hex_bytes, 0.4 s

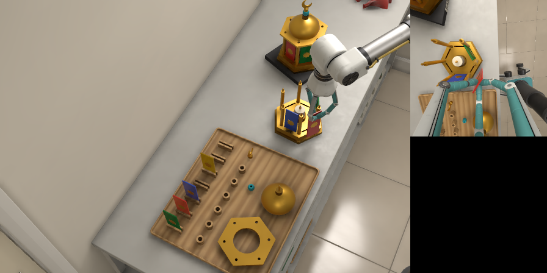R 243 1273 908, -1 100 2, 43 2 -90, 1, tips 0 -8 200, 4 4 199, -5 4 199. Base. Camera 2274, -7 83 55, 100 8 0

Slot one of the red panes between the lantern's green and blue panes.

80B7F77FF800800800FB1800800800800800800800800800800800800
